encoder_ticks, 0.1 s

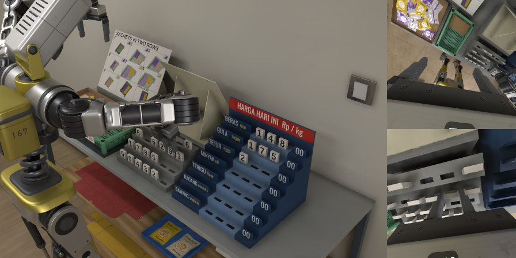R joints 94 42 -117 114 66 -63 79, 432 -159 120, 26 1 -97, 2 -100 -1, 37. L joints 133 45 -101 94 -59 108 -112, 403 220 469, 0 0 -100, 30 -95 0, 110. Torso joints 479. Base. Camera -445 -1208 1043, 59 61 -53, 71 -70 -2
3113,2526,721,3347,2803,1336,2946,37,3556,2562,902,3114,1381,3272,774,110,479,0,0,2048

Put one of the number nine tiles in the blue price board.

3096,2520,717,3331,2789,1347,2946,37,3556,2562,902,3115,1381,3272,775,110,479,0,0,2048
